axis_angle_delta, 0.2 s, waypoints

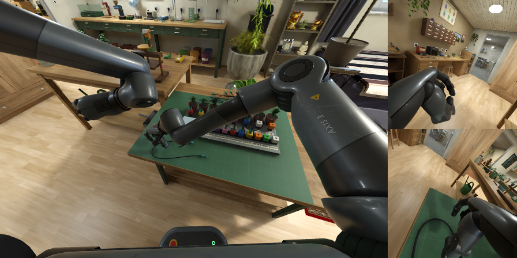R 509 161 22, -1 1 -100, 60 80 0, 32, tips 17 13 109, 27 79 110, 6 44 75, -13 41 67. L 485 325 264, 57 61 -55, 66 -74 -13, 0, tips 13 -40 107, 25 -54 108, 6 -44 71, -13 -41 63. Base. Head -1 47. Camera 130 -2 529, 68 -2 -74, -3 -100 0

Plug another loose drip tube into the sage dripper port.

right position: -0.1 -0.3 3.4; rotation: -0.67 0.65 0.36 0.1; gripper: 3.2; thumb: 0.0 0.0 0.0; index: 0.0 0.1 0.0; middle: 0.0 0.0 0.0; ring: 0.0 0.0 0.0
left position: 0.0 0.0 0.0; thumb: 0.3 -1.3 -0.8; index: -0.1 1.2 -0.8; middle: 0.0 0.0 -0.3; ring: 0.0 0.0 -0.3
base: 0.0 0.0 0.0
